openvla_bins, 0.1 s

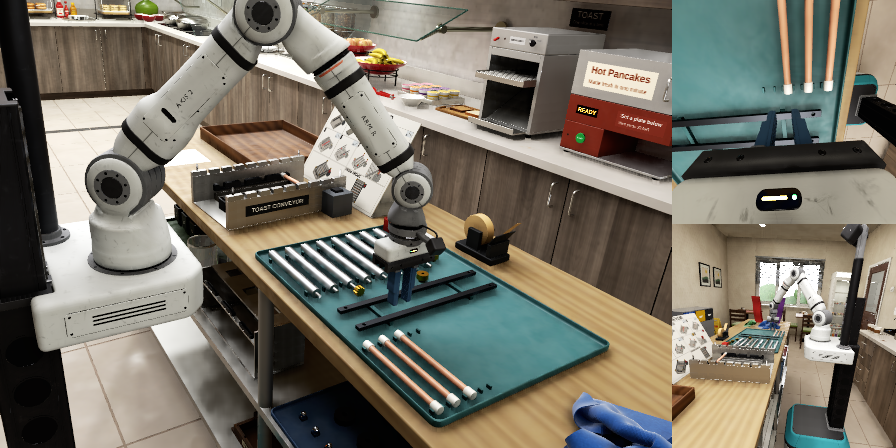R 121 137 1098, -5 92 40, -84 17 -51, 21. Base. Camera 635, 6 -92 -39

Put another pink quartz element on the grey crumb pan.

130 132 122 128 128 128 49 128 128 128
